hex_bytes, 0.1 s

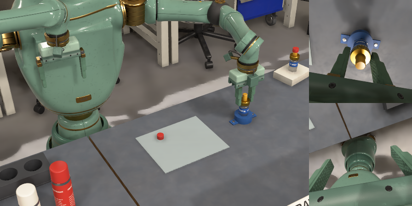R -297 749 1243, 0 100 0, -92 0 -39, 110. L 274 922 1355, 0 100 0, 90 0 44, 38. Base. Camera 1004, -2 56 83, 100 3 0

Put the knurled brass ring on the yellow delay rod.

800800800800800800000800800800800801822896800800800
